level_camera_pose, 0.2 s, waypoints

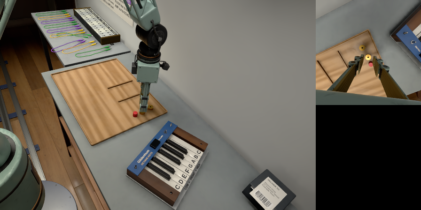R 20 664 699, 0 100 -2, 5 -2 -100, 38. Base. Camera 732, 9 69 72, 99 -13 0
R505666425500600498505498400038 B500500500

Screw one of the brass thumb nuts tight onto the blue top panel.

R505667425500600500505500400038
